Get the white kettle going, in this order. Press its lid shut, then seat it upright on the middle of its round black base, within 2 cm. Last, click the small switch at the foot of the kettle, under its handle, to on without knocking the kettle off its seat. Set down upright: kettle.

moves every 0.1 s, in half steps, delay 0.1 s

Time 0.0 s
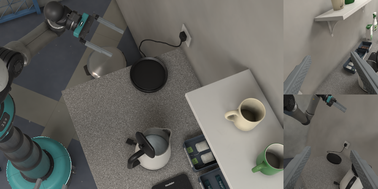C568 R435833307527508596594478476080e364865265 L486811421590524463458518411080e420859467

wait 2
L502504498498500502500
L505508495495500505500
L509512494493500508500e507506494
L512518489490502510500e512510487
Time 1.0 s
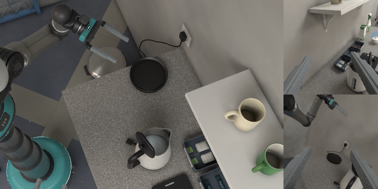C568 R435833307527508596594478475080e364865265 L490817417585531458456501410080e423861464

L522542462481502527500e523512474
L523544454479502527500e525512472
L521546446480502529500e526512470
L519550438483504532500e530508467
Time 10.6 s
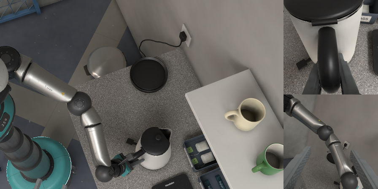C568 R435833307527508596594478475080e364865265 L509917348557571541559500419023e452848382

L502452510
L503448505
L499450504
L497462503
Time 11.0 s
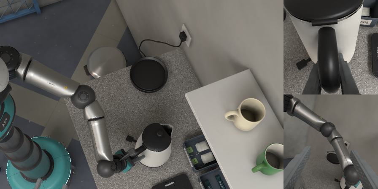C568 R435833307527508596594478476080e364865265 L509911350555573541559500419023e454844385

L498480502
hold
hold
L498490498507500492500
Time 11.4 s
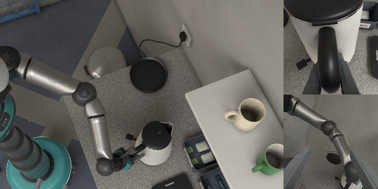C568 R435833307527508596594478475080e364865265 L509907350556573541559500419023e455842387

L498490498508500490500
L499488513
L499482535506496490500
L501476563507492492500
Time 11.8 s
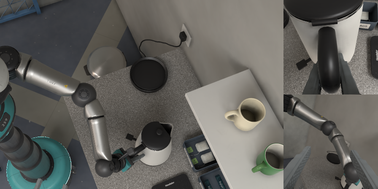C568 R435833307527508596594478475080e364865265 L509907352557571541559500419023e456842389

L501474580505492493500e518478566
L501476590505490493500e515476579
L501478596507490494500e510482576
L499482598507488494500e504486577
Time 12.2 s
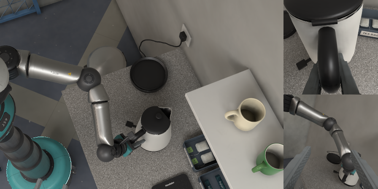C568 R435833307527508596594478476080e364865265 L509904367555571544564499423023e459839402

L501482596505488495500e500484576
L501484596505490493500e496484575
L499490598507490494500
L499492597507490494500
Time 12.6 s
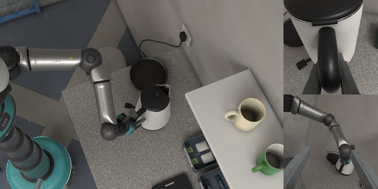C568 R435833307527508596594478476080e364865265 L509902389551571548569499428023e459836420

L501490596507488494500
L501490596507490494500
L499492598507490494500
L499492597507488494500
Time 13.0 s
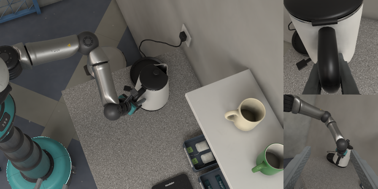C568 R435833307527508596594478476080e364865265 L509903414547571553575500434023e453834440

L499492597509488494500
L500496584509490494500e475490544
L500506567507492494500
L500516539
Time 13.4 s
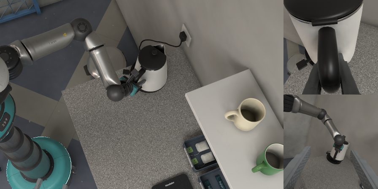C568 R435833307527508596594478475080e364865265 L509904432543570556580500440023e449833449

L498524517
L498524500
L497520497
L499516496
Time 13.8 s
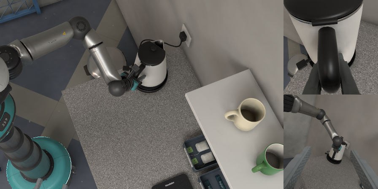C568 R435833307527509596594478475080e364865265 L509910438542571557581500441023e448835450

L500512500
L498506500
hold
hold
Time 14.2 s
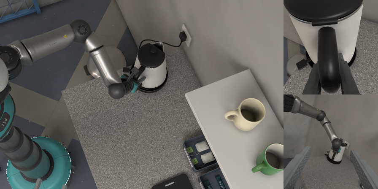C568 R435833307527508596594478475080e364865265 L509914437542570558581499441023e448837448

hold
hold
L500510500498500502520
L498508498
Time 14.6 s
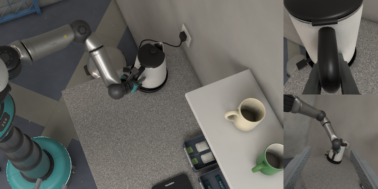C568 R435833307527508596594478475080e364865265 L509914437542570558581500441025e448837448

L496502499
L495498497
L497496497
L497496495
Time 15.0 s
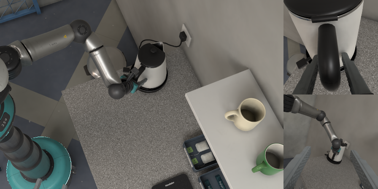C568 R435833307527508596594478475080e364865265 L509914437542570558581500441043e448837448

L493496487
L485492477
L471488461
L460484447
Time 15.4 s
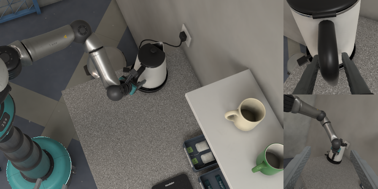C568 R435833307527508596594478476080e364865265 L507913434542570557581500441043e449837448

L449484437e515496474
L439486444500502500500
L432500488498506502500
L433518539497508503500
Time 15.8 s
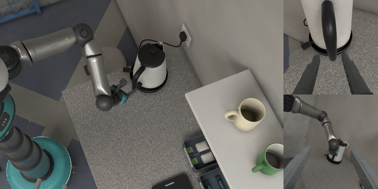C568 R435833307527508596594478476080e364865265 L494910421543570556580499440043e450837446

L450528572497508503500
L471532584497510503500
L498530584498510502500
L514528583498508502500
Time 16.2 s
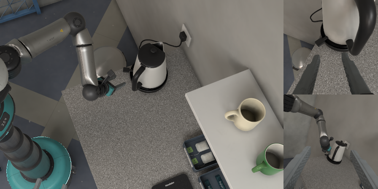C568 R435833307527508596594478476080e364865265 L485915434545572552576499435043e441837458

L518522572498506502500
L514516554498506502500
L508508529
hold
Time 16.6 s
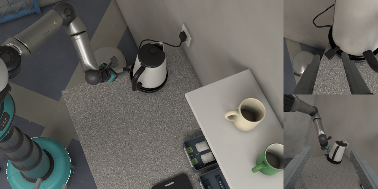C568 R435833307527508596594478476080e364865265 L488920451547574549572500431043e432835467

hold
hold
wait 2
L502500498
hold
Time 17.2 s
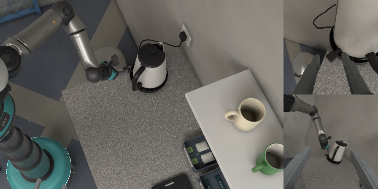C568 R435833307527508596594478476080e364865265 L488920451547574549572500431043e432835467

hold
hold
L506512507500500500460
L513524513500500500460
L516530515500500500460
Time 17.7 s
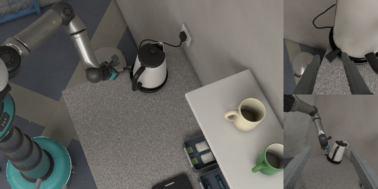C568 R435833307527508596594478475080e364865265 L489921451547574549572500431041e432835467

L514530515
L511528514
L508526510500498500500e515504486
L505524505
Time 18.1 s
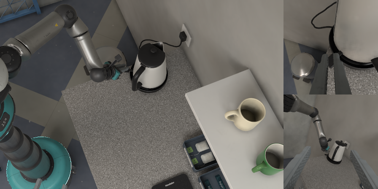C568 R435833307527508596594478475080e364865265 L492928455547574549572500431001e435838464

L505522503
L500522502
L500520500
L500520500
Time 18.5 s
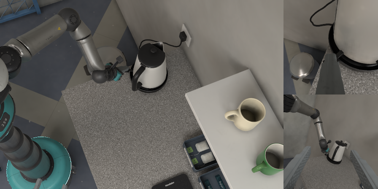C568 R435833307527508596594478475080e364865265 L493933456546574549573500431000e437839461

L500520500
L500512500
hold
hold
